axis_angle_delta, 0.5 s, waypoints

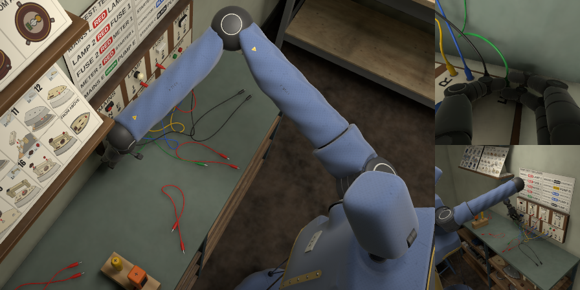R 875 -197 117, 37 -24 -90, 10 97 -22, 0, tips 0 -14 160, 15 9 160, -15 -1 154. Base. Camera 353 367 1489, 12 -47 -87, -92 -38 7

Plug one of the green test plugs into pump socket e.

position: 0.9 0.1 0.1; rotation: 0.34 -0.91 0.22 6.9; thumb: 0.0 2.2 -1.5; index: 0.0 -1.8 -1.0; middle: 0.0 -0.5 -0.2
